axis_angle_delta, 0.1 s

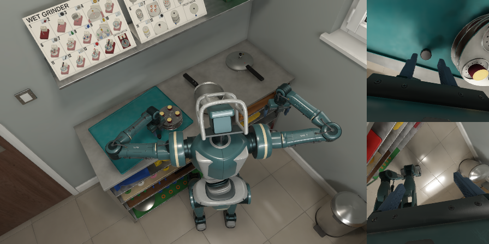R 275 -367 194, 0 0 -100, 0 -100 0, 110. L 304 339 73, 0 0 -100, 67 -74 0, 46. Base. Camera -614 140 1498, 57 2 -82, -7 -100 -7

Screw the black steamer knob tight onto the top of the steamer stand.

right position: 0.0 0.0 0.0
left position: -0.4 0.1 -1.4; rotation: -0.05 0.98 -0.19 0.2
